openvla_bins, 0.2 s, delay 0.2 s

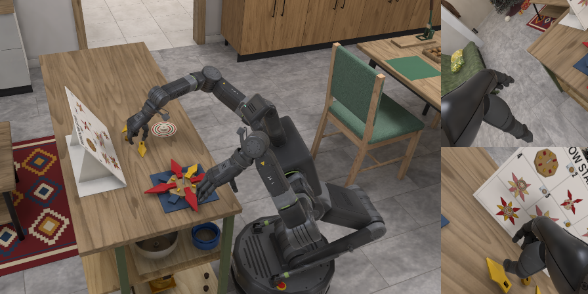R -357 -29 1941, -12 71 70, -84 31 -45, 23, tips 15 20 124, 15 73 125, 6 44 74, -10 40 66, -21 39 59. L -9 143 1436, -5 77 64, 98 -10 20, 96, tips 15 12 123, 21 -106 124, 4 -106 125, -13 -107 122, -28 -104 102. Base. Camera 2103, 5 -77 -63

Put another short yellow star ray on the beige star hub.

128 130 149 122 145 142 61 128 128 128 128 128 128 128 128 128 128 128 128 128 128 128 128 128 128 128 128 128 255 128 128 128 128 128 128 128 128 128 128 128 128 128 128 128 128 128 128
